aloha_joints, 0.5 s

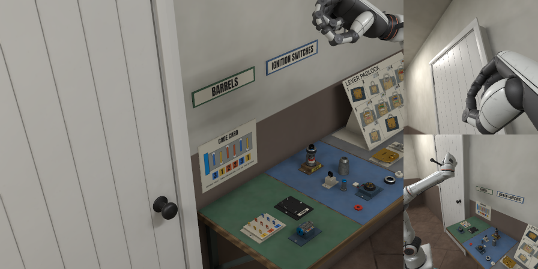R joints 17 -9 73 73 101 -53, 411 185 733, -14 97 -21, 63 25 73, 0, tips 24 58 154, 26 75 157, 9 62 96, -14 59 85, -30 57 77. Torso joints 338. Base. Camera -526 939 1144, 79 -36 -49, -45 -89 -8
[0.296, -0.156, 1.268, 1.282, 1.763, -0.931, 0.00, 0.024, 0.058, 0.154, 0.026, 0.075, 0.157, 0.009, 0.062, 0.096, -0.014, 0.059, 0.085, -0.030, 0.057, 0.077, 0.338, 0.000, 0.000, 0.000]

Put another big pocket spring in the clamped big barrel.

[0.273, -0.069, 1.258, 1.422, 1.909, -1.335, 0.00, 0.024, 0.060, 0.153, 0.027, 0.074, 0.156, 0.009, 0.062, 0.097, -0.014, 0.059, 0.085, -0.029, 0.057, 0.077, 0.338, 0.000, 0.000, 0.000]
